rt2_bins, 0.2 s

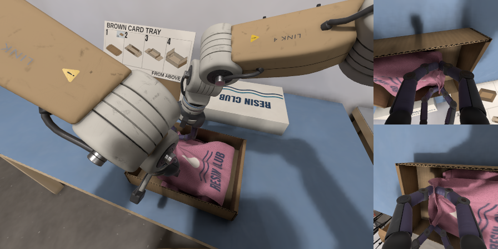R 457 27 852, 16 27 -95, -33 -89 -31, 0, tips 0 -10 143, 0 6 142. L 340 64 850, 35 4 -94, 34 92 17, 0, tips 0 12 145, 0 -1 141. Base. Head 0 45. Camera 117 0 1246, 70 0 -71, 0 -100 0

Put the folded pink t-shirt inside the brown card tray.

0 130 132 128 132 127 128 255 128 128 128 128 128 128 130 134 128 134 126 128 255 128 128 128 128 128 128 128 128 128 128 128
